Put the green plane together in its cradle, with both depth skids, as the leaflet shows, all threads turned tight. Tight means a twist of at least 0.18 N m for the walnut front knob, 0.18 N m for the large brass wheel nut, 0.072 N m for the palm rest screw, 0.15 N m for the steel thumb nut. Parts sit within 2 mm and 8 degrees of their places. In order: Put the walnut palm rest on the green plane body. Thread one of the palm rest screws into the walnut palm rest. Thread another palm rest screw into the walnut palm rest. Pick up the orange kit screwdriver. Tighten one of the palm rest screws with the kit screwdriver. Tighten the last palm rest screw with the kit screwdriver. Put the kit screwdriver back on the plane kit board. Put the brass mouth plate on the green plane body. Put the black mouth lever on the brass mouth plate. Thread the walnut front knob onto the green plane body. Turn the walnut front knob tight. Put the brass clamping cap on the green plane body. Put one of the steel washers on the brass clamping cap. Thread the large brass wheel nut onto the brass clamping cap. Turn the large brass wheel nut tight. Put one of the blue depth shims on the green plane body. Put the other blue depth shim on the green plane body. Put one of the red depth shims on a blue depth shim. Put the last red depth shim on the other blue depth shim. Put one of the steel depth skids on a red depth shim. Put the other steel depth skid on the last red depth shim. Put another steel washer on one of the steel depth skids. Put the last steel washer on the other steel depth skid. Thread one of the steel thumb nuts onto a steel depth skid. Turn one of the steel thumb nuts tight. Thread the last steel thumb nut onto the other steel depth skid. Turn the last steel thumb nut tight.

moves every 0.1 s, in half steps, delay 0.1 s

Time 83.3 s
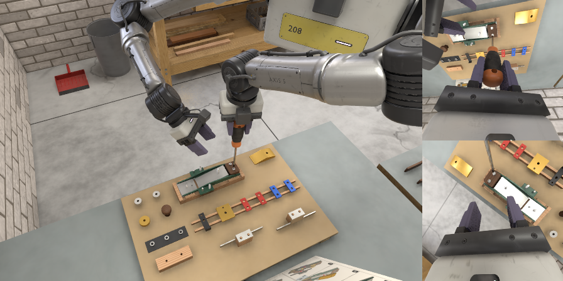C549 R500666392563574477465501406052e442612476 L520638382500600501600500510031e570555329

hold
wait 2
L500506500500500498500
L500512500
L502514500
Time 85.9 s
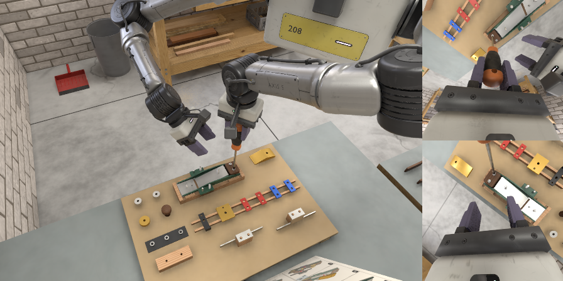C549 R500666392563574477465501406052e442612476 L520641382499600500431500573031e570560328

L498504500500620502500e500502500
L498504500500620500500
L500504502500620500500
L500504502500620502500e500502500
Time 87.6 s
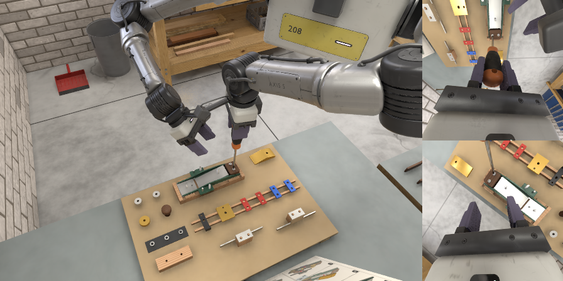C549 R500666392563574477465501406052e442612476 L520640382499600500449499586031e571559328

L500500500500386500500e496492506
L502500500500386500500
L502498500500388500500
L500500500500386500500e498496502
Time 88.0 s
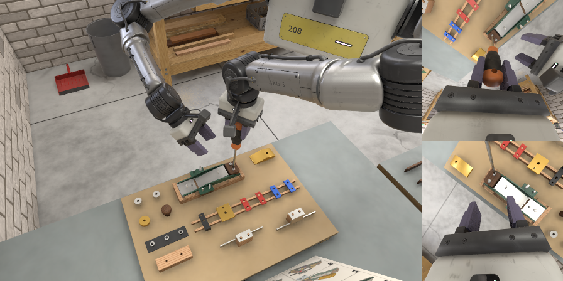C549 R500666392563574477465501406052e442612476 L520640382499600499402499519031e570558328

L500500500500386500500
L500500500500386500500
L502500500500386500500e496494506
L502500500500386498500
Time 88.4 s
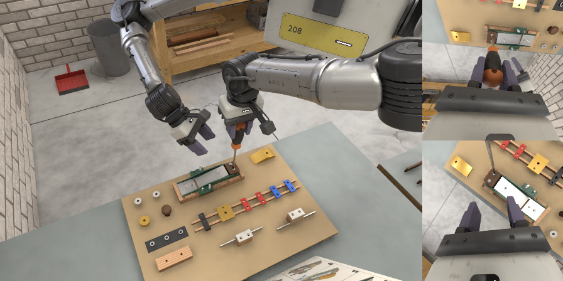C549 R500666392563574477465501406052e442612476 L520640382500600499415499447031e570557329

L500498502500386500500
L498498502500386500500e498496502
L500500500500386500500
L500500500500386500500e498492504
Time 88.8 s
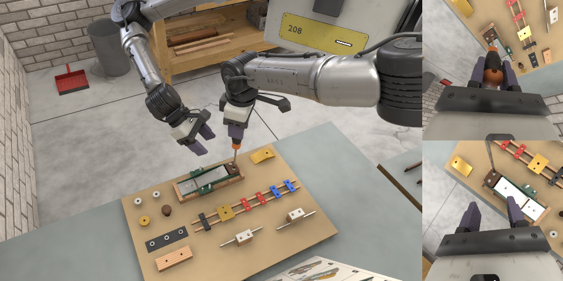C549 R500666392563574477465501406052e442611476 L520640382501600499485499401031e569556329

L500500500500386500500
L498498502500386500500
L500500502500386500500e498492504
L500502500500394500500
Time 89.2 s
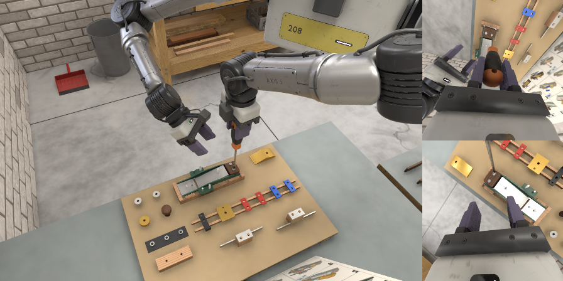C549 R500666392563574477465501406052e442611476 L520640382501600500572499431031e569555330

L500506500500434500500
L500510500500484500500
L500508500500544500500
L502504498500592500500e498504502
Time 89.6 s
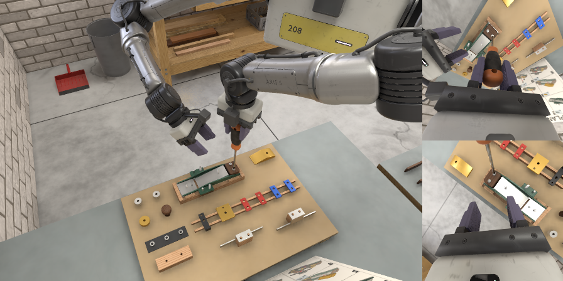C549 R500666392563574477465501406052e442611476 L520641382501600501569500428031e568556330

L502504498500614500500
L502504500498618500500
L502504500498618500500e498504500
L500504498500618500500
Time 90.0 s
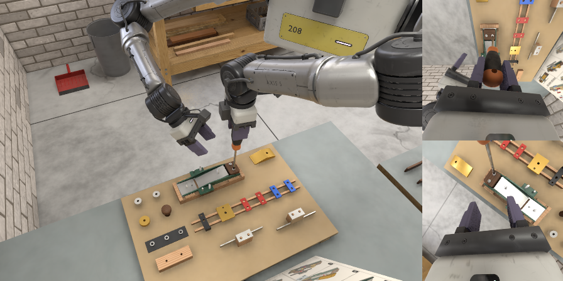C549 R500666392563574477465501406052e442611476 L520641382501600500501500400031e569556330

L500504498500618500500
L500504498500620500500e500502500
L500504498498620502500
L500504498498618502500
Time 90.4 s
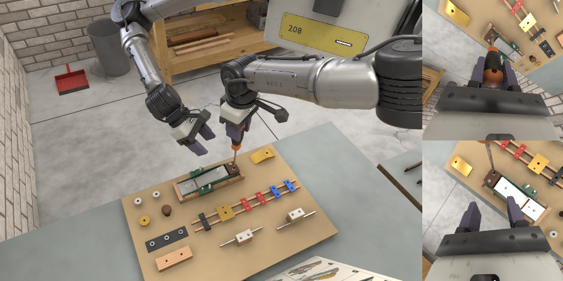C549 R500666392563574477465501406052e442612476 L520641382501600499423500436031e569557329

L500504498500618502500e500504500
L498504498500618500500
L498504500500618502500
L500504500500618502500e502500498
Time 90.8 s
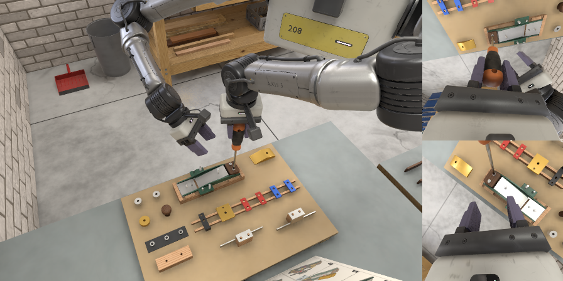C549 R500666392563574477465501406052e442612476 L520641382500600499401500517031e570558329

L500504500500618502500
L498504500500618500500
L498504500500618500500e502506496
L500504500500618502500
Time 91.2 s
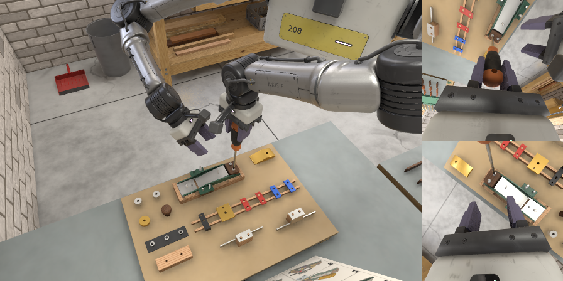C549 R500666392563574477465501406052e442611476 L520641382500600500450500586031e570558328

L500504500500620502500
L498504500500620500500e498504502
L498504500500618500500
L500504502500610500500
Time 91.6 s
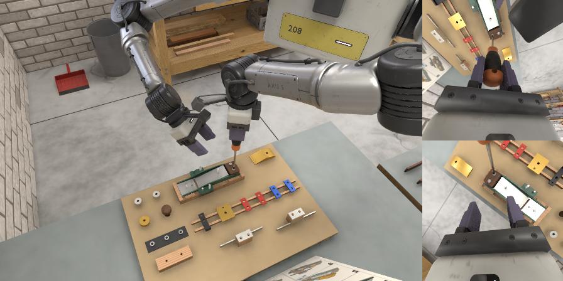C549 R500666392563574477465501406052e442612476 L519641382500600501535499594031e570559328

L502504500500570500500
L500504500e498498502
hold
L500504500500502500500
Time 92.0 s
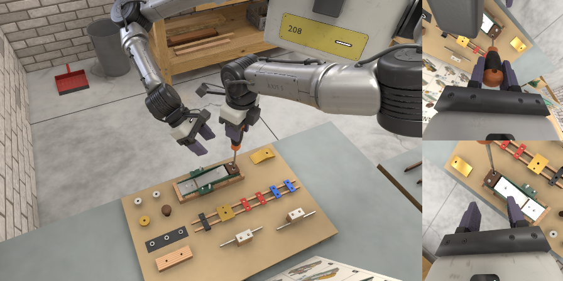C549 R500666392563574477465501406052e442612476 L519641382500600501561499579031e570559328

L502504500
hold
L502498500
L500492500500492500500
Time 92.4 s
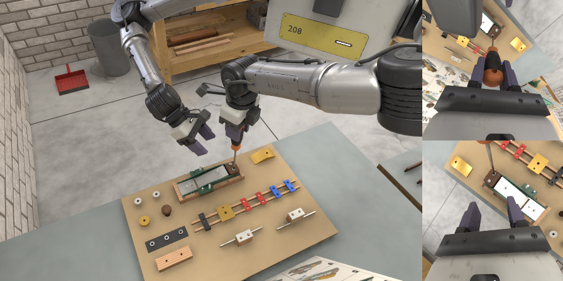C549 R500666392563574477465501406052e442612476 L519641382500600501561499579031e570559328

L500492500500452500500
L500496500500410500500e498494504
L500500500500390500500
L500500500500386500500
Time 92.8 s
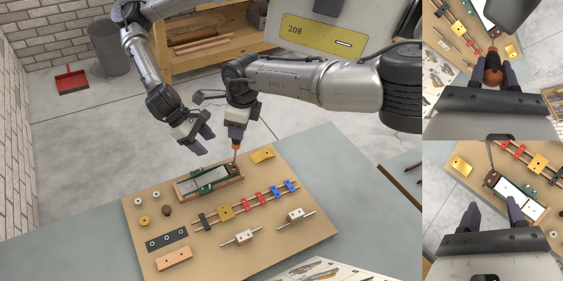C549 R500666392563574477465501406052e442612476 L519640382499600501499499600031e570558328

L500498498500386500500e498490504
L500498498500386500500
L500500500500386500500
L502500500500386500500e496496506
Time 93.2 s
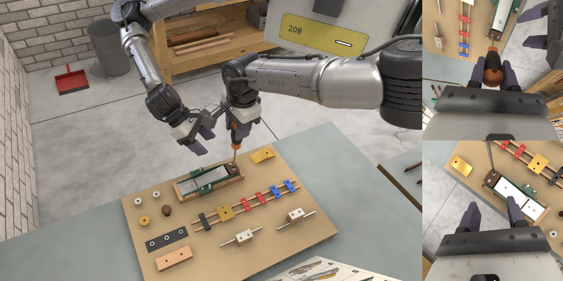C549 R500666392563574477465501406052e442612476 L520640382499600500424499565031e570557329

L502500500500386500500
L500498500500388500500
L500500500500386500500e496492506
L500500500500386500500
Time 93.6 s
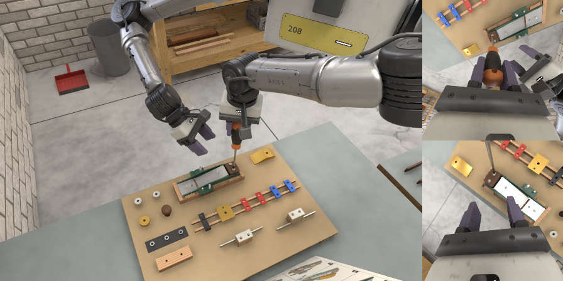C549 R500666392563574477465501406052e442612476 L520640382499600499401499485031e569556329

L500500500500386500500
L502500500500386500500e496494506
L502500502500386500500
L500498502500386500500
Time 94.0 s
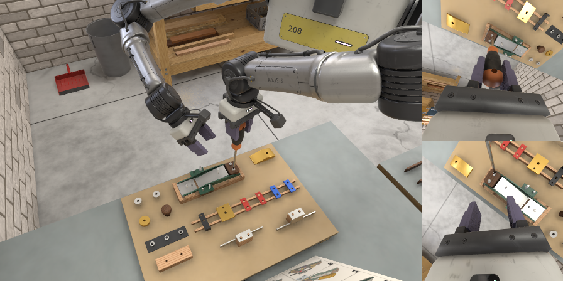C549 R500666392563574477465501406052e442612476 L520640382500600499446499416031e569554330

L498498500500386500500e498494504
L498500500500386500500
L500500502500386500500e498490504
L500500502500386500500
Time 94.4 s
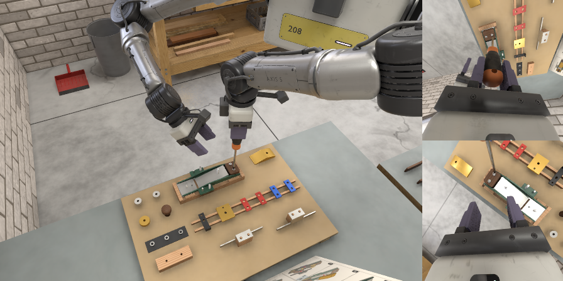C549 R500666392563574477465501406052e442612476 L520640382501600499529499404031e568553331

L500500500500386500500e498486506
L500500500500394500500
L500506500500434500500
L500510500500484500500
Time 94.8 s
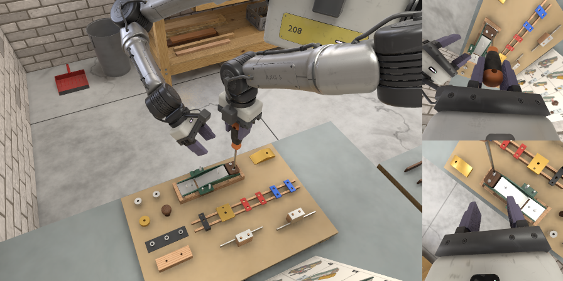C549 R500666392563574477465501406052e442612476 L520641382501600500578499437031e567551332

L500508500500544500500
L502504498500590500500e500508498
L502504498500610500500
L502504498500616500500
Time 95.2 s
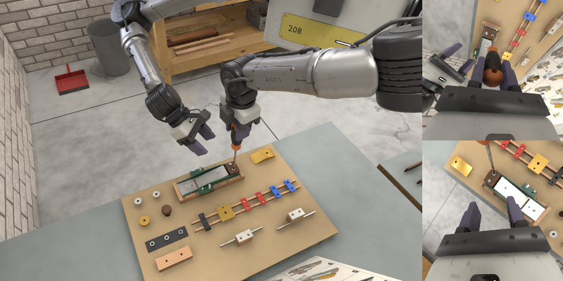C549 R500666392563574477465501406052e442612476 L520641382501600500525500403031e568553331

L500504498498616500500e498508500
L500504498498616500500
L500504498498616500500
L500504498500618500500e500506498
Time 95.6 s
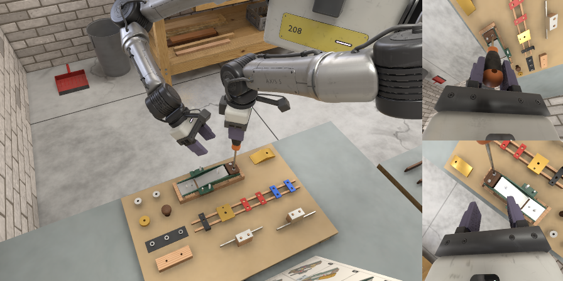C549 R500666392563574477465501406052e442612476 L520641382501600500443500418031e568555330

L500504498500616502500
L500504498498616502500
L500504500498618502500e500502500
L498504498500616500500
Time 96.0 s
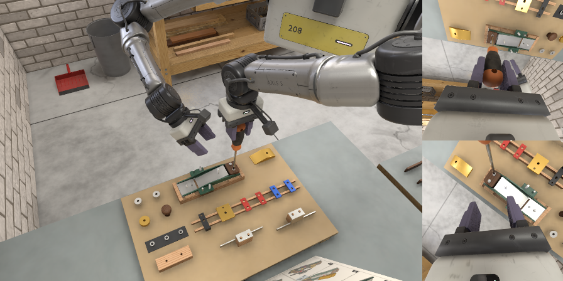C549 R500666392563574477465501406052e442612476 L520641382500600499401500489031e569556330

L498504498500616500500e500502500
L500504500500616502500
L500504500500616502500
L500504500500616502500e502506496
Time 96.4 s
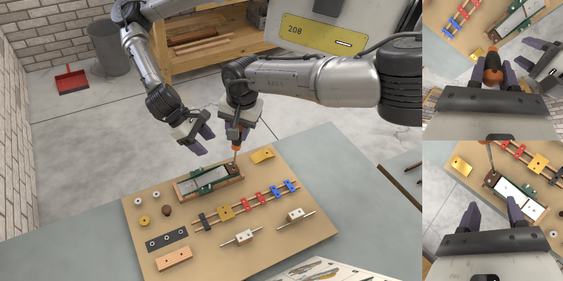C549 R500666392563574477465501406052e442612476 L520641382499600500427500568031e569557329

L498504500500616502500
L498504500500616502500
L498504500500616500500e498504502
L500504502500616500500
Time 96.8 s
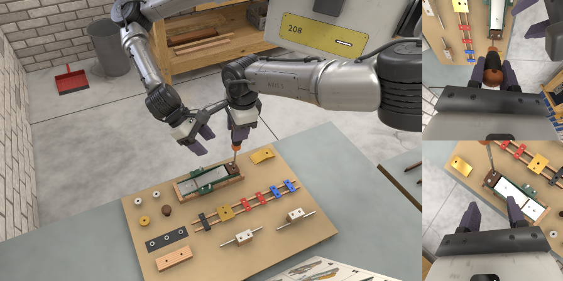C549 R500666392563574477465501406052e442612476 L519641382500600501492499600031e569557329

L500504502500618502500
L500504500500610502500e502506496
L500504500502568500500
L500504500500524500500
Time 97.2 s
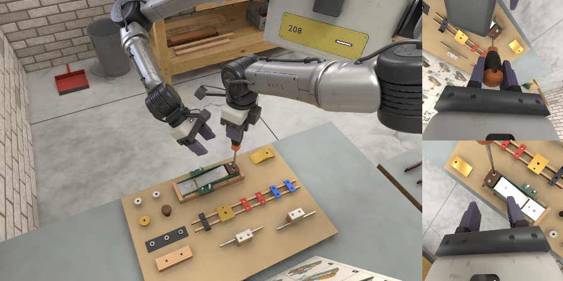C549 R500666392563574477465501406052e442611476 L519641382500600501560499580031e570558328

L500504502500506500500
hold
hold
L502498500
L502492500500494500500
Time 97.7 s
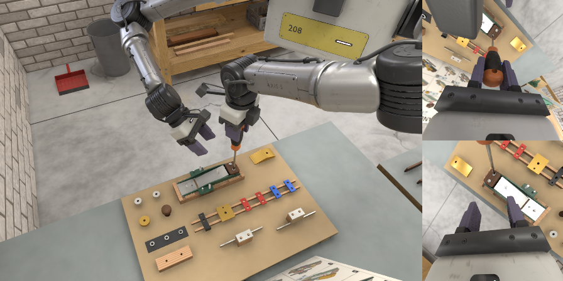C549 R500666392563574477465501406052e442611476 L519641382500600501561499579031e570558328

L500492500500454500500
L500496500500410500500e500490502
L500500500500390500500
L500500500500386500500e498490504
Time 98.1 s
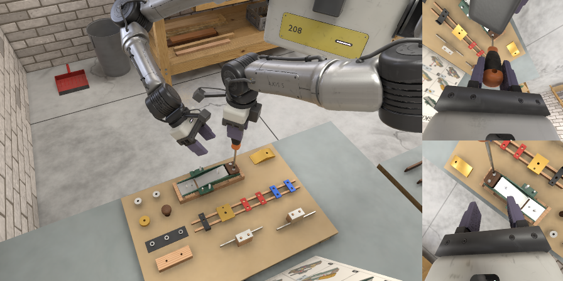C549 R500666392563574477465501406052e442611476 L520640382499600501511499599031e570557329

L500498498500386500500
L500498498500386500500
L500500498500386500500e498492504
L502500500500386500500
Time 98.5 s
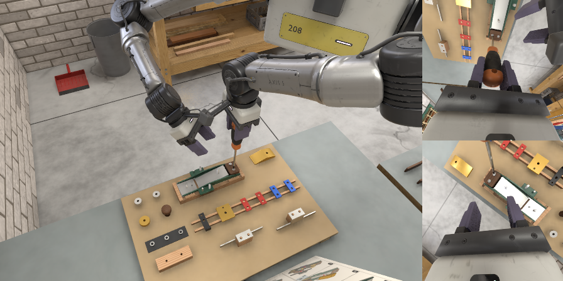C549 R500666392563574477465501406052e442611476 L520640382499600500432499573031e570555329

L502500500498386500500
L500500500500384500500e498492504
L500500500500386500500
L500500500500386500500e496492506
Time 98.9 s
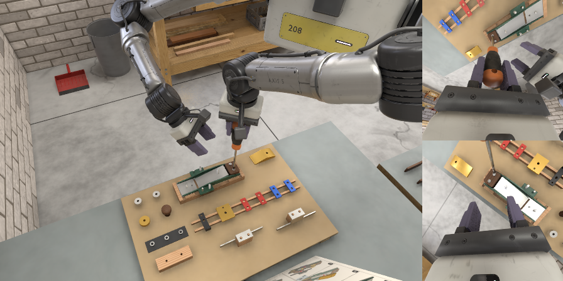C549 R500666392563574477465501406052e442612476 L520640382499600499400499496031e569554330

L500500502500386500500
L500498502500386500500e495488508
L500498502500386500500
L500500500500386500500
